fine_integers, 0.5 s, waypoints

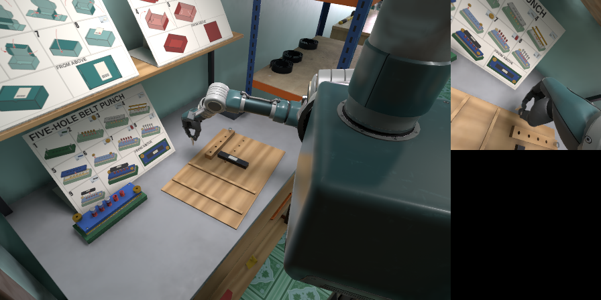R 466 -441 131, 0 -1 -100, 93 -36 0, 3, tips 16 35 124, 16 60 125, 7 45 63, -11 43 56, -22 41 51. Base. Camera 141 264 736, 20 -73 -66, -96 -29 3
46574,-44074,13087,25843,17786,-55,313,1556,3462,12401,1562,6014,12506,674,4535,6268,-1052,4263,5581,-2204,4147,5098,0,0,0

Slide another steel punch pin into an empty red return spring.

52479,-32334,13955,25811,17764,111,5,1697,4662,12002,1760,4796,12102,670,4539,6262,-1076,4289,5547,-2131,4063,5167,-8,0,0
